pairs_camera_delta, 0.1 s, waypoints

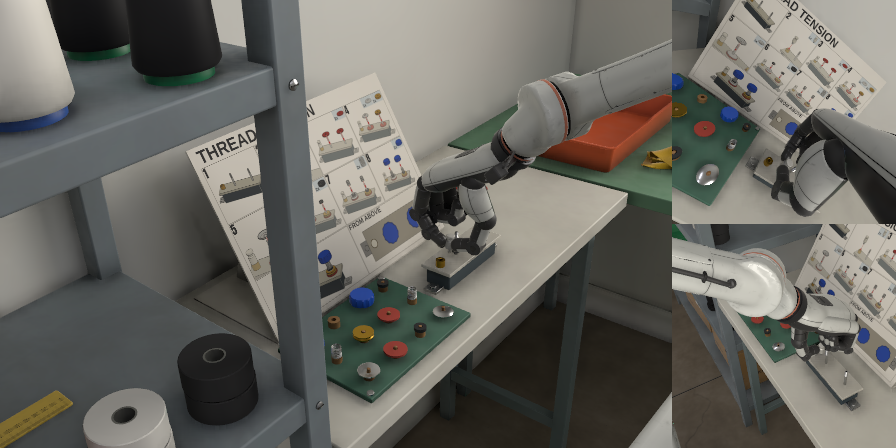R 178 38 1161, 2 86 50, -75 -32 58, 0, tips 24 50 155, 26 80 157, 9 63 94, -14 60 84, -31 58 76. Base. Camera 656, -5 -88 -48

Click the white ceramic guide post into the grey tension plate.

position x=-15 y=+5 z=-16 rotation rx=-0.1 ry=-0.1 rz=+0.3 grip=+1 thumb thumb_x=+1 thumb_y=+3 thumb_z=-1 index index_x=+1 index_y=-5 index_z=-2 middle middle_x=+0 middle_y=+0 middle_z=+0 ring ring_x=+0 ring_y=+0 ring_z=+0 little little_x=+1 little_y=-1 little_z=+1 | base forward=+0 left=+1 turn_left=+0.0
